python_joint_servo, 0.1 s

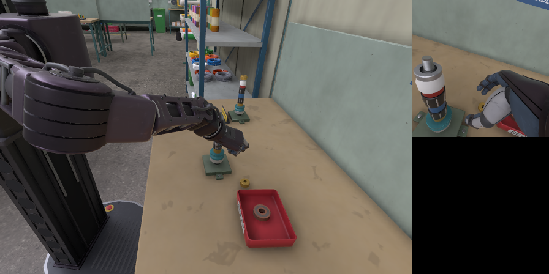R joints 92 36 -113 102 49 -35 95, 546 -15 133, -5 43 -90, 99 10 -1, 48, tips 13 9 105, 20 70 105, 5 70 105, -9 34 56, -18 33 50. Torso joints 639. Camera 521 -537 506, -7 83 -55, 99 11 3
arm.servo_j([1.601, 0.626, -1.971, 1.780, 0.851, -0.608, 1.650])
arm.gripper.move(0.048)
arm.move_thumb(0.013, 0.009, 0.105)
arm.move_index(0.020, 0.070, 0.105)
arm.move_middle(0.005, 0.070, 0.105)
arm.move_ring(-0.009, 0.034, 0.056)
arm.move_little(-0.018, 0.033, 0.050)
torso.move(0.639)

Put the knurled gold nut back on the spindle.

arm.servo_j([1.635, 0.539, -2.060, 1.643, 0.989, -0.543, 1.418])
arm.gripper.move(0.049)
arm.move_little(-0.017, 0.033, 0.050)
